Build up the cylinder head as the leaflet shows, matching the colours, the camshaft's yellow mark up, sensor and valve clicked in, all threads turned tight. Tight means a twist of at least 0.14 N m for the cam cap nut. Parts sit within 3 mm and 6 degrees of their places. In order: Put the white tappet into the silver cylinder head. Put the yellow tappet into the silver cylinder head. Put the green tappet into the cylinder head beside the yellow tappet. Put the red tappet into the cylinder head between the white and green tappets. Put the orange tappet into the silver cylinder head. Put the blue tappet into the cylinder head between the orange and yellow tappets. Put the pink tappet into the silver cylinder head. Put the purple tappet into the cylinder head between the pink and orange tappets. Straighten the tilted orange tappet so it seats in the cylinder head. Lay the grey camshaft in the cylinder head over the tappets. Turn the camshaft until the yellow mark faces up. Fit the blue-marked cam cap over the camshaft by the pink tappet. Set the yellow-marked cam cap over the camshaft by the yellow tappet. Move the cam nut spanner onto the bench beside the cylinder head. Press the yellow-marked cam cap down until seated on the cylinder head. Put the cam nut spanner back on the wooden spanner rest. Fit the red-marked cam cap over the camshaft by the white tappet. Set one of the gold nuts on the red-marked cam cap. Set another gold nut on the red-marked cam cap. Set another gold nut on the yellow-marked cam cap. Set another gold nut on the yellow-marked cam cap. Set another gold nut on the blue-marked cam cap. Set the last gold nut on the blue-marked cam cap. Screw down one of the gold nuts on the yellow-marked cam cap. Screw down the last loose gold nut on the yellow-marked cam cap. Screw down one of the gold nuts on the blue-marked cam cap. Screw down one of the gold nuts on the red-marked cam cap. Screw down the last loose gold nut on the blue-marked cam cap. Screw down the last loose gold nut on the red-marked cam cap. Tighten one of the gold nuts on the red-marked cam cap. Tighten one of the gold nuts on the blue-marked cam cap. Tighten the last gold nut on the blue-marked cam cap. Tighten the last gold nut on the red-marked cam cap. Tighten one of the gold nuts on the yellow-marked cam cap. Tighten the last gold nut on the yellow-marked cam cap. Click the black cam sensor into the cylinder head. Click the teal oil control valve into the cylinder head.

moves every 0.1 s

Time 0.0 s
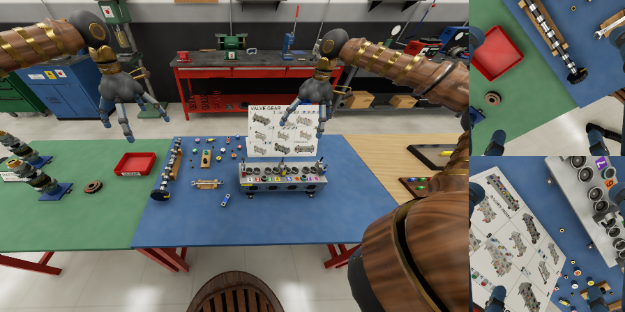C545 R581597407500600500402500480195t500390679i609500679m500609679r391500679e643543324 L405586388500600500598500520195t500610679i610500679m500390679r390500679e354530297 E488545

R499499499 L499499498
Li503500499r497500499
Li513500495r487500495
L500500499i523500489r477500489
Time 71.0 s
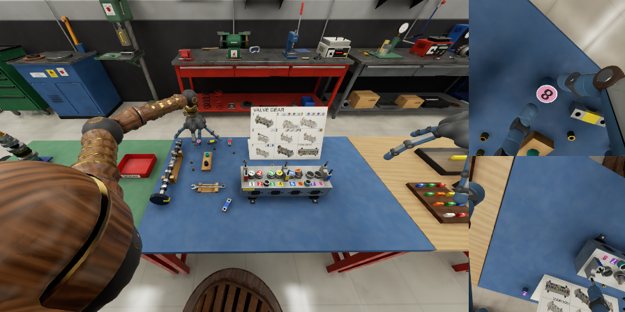C546 R660598338500600500406500535195t500390679i646500657m500609679r354500657e669544235 L442665449500600499508501600045t500532679i646500657m500468678r356500659e389582360 E520546

L500507499
hold
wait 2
Lt500496500m500504500r498500498
L499500499
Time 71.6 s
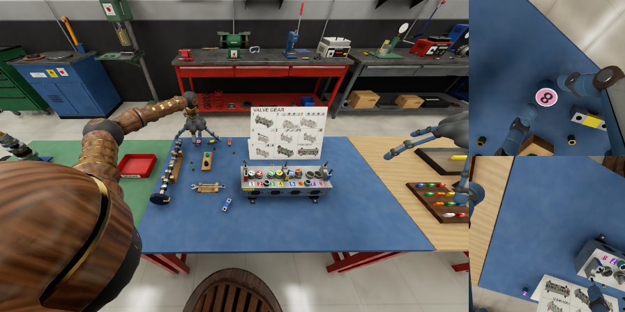C546 R660598338500600500406500535195t500390679i646500657m500609679r354500657e669544235 L443666449500600500508500600044t500532679i646500657m500468679r356500659e389583360 E520546

Lt500496500m500504500
Lt500496500m500504500
Lt500496500m500504500
Lt500496500m500504500
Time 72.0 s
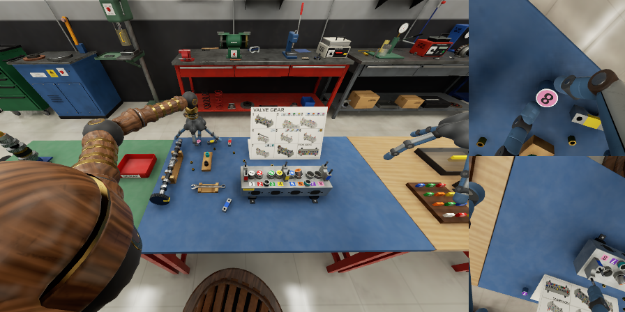C546 R660598338500600500406500535195t500390679i646500657m500609679r354500657e669544235 L442666449500600500508500600033t500526679i646500657m500473679r357500660e389583359 E520546

Lt500496500m500505500
Lt500496500m500505500
Lt500498500m500505500
L500498499t500498499i500500501m501503498r498500498
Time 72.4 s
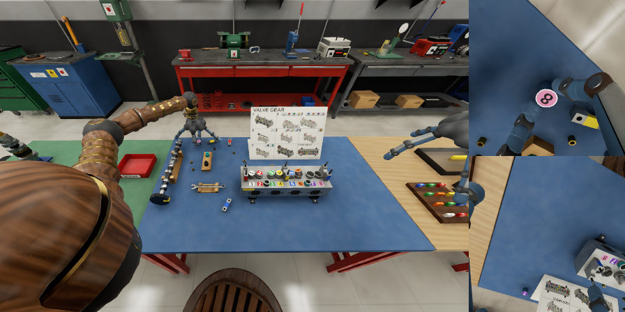C546 R660598338500600500406500535195t500390679i646500657m500609679r354500657e669544235 L442666449500600500508500600027t500523679i646500657m499477680r357500660e389583359 E520546

L500492499t500495497i497500503m501508495r501500501e502494502
L501484499t500494496i492500506m500508495r506500505e502490503
L505473499t500493497i492500506m500509496r509500507e503487503
L514465497i492500506r509500507e507484506
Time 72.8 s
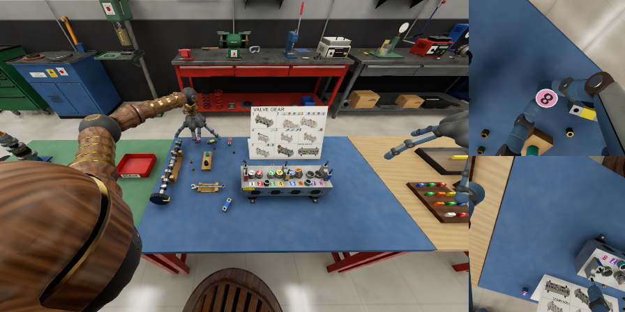C546 R660597338500600500406500535195t500390679i646500657m500609679r354500657e669543235 L443659449500600500508500600025t500523678i639500663m500478678r362500664e388579360 E520546

L529463492i492500506r508500506e510482507
L542465486i492500505r507500504e515484510
L551469480i492500505r504500502e518487511
L555473475i492500505r502500501e521489512
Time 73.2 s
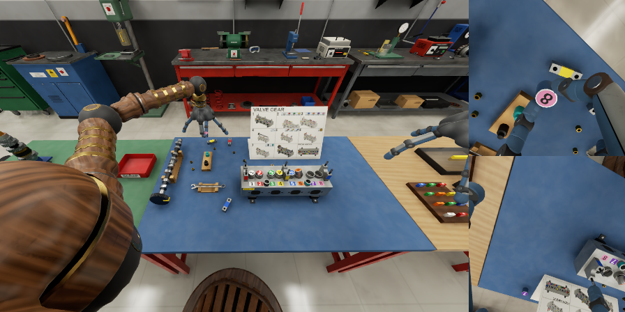C546 R660597338500600500406500535195t500390679i646500657m500609679r354500657e669543235 L460645443500600501508499600025t500522679i630500669m500477679r372500671e392571363 E520546

L556477473i492500505r506500504e522488512
L556480471i492500504r508500504e525490513
L556483470i492500504r505500503e526496513
L557482470i493500504m499509496r502500501e530493513
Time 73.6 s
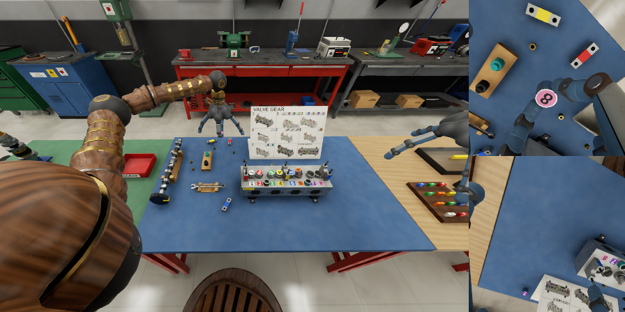C546 R660597338500600500406500535195t500390679i646500657m500609679r354500657e669543235 L485636431499600501508499600025t500522679i620500674m500477679r378500675e401566368 E520546

L556485468499500499500r503500501e532493513
L556486468r502500501e535496513
L556487468500497499500m500509496r502500501e536497512
L556488467500495499500r503500501e541494512
